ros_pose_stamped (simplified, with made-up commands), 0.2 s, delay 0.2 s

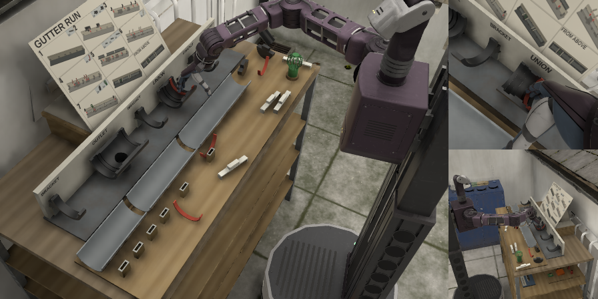R 595 -141 87, -23 17 -96, 95 -18 -26, 81, tips 13 -18 99, 17 96 100, 2 97 101, -10 97 98, -23 94 81. Base. Camera 187 924 1116, 18 -63 -75, -96 -29 2
pose: {position: {x: 0.5953, y: -0.1412, z: 0.0875}, orientation: {x: -0.767, y: -0.626, z: 0.036, w: 0.140}}
gripper: {position: 0.0806}
thumb: {thumb_x: 0.0129, thumb_y: -0.0178, thumb_z: 0.0994}
index: {index_x: 0.0174, index_y: 0.0963, index_z: 0.0998}
middle: {middle_x: 0.0023, middle_y: 0.0967, middle_z: 0.1011}
ring: {ring_x: -0.0104, ring_y: 0.0970, ring_z: 0.0982}
little: {little_x: -0.0233, little_y: 0.0942, little_z: 0.0812}
base: {forward: 0.0000, left: 0.0000, turn_left: 0.000}

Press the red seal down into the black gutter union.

pose: {position: {x: 0.5968, y: -0.1413, z: 0.1068}, orientation: {x: -0.768, y: -0.626, z: 0.035, w: 0.131}}
thumb: {thumb_x: 0.0130, thumb_y: -0.0080, thumb_z: 0.1033}
index: {index_x: 0.0174, index_y: 0.0891, index_z: 0.1034}
middle: {middle_x: 0.0034, middle_y: 0.0901, middle_z: 0.1038}
ring: {ring_x: -0.0103, ring_y: 0.0874, ring_z: 0.1016}
little: {little_x: -0.0233, little_y: 0.0863, little_z: 0.0862}
base: {forward: 0.0001, left: 0.0000, turn_left: 0.000}
